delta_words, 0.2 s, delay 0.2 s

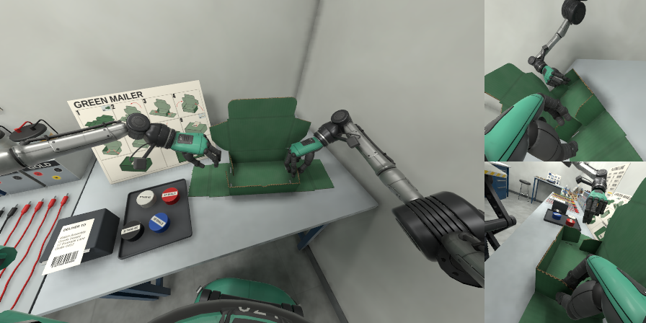R 182 465 358, -14 94 -30, -99 -15 0, 0, tips 18 39 123, 22 51 126, 5 50 123, -10 40 61, -17 33 70. L -119 406 355, 26 96 14, -97 26 -1, 34, tips 15 -22 125, 24 -72 125, 6 -71 125, -10 -40 66, -21 -40 59. Base. Head 8 42. Camera 510, -1 74 67, 100 1 0

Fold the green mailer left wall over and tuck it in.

R right 1 down 12 near 2 tipnear 3 tipleft 6t503532482i496479490m500485491r500500500l499497500 L left 71 down 35 away 12 tipnear 3 cw 1 tipright 9 open 1t500500500i500499500m500501500r500500499l500501501 B500500500
